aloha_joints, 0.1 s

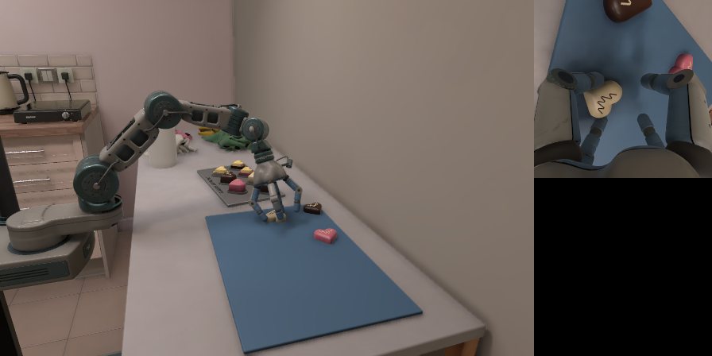R joints -1 -4 39 73 41 51 79, 733 -104 42, 18 -40 -90, -37 -88 31, 80, tips 0 -51 157, 49 0 157, 0 48 157, -51 0 157. Torso joints 577. Base. Camera 394 -1010 517, 29 89 -35, 95 -30 1
[-0.023, -0.073, 0.688, 1.268, 0.715, 0.893, 1.379, 0.50, 0.000, -0.051, 0.157, 0.049, 0.000, 0.157, 0.000, 0.048, 0.157, -0.051, 0.000, 0.157, 0.577, 0.000, 0.000, 0.000]

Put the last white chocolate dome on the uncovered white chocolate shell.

[-0.023, -0.073, 0.689, 1.269, 0.715, 0.891, 1.380, 0.39, 0.000, -0.047, 0.157, 0.044, 0.000, 0.157, 0.000, 0.044, 0.157, -0.044, 0.000, 0.157, 0.577, 0.000, 0.000, 0.000]
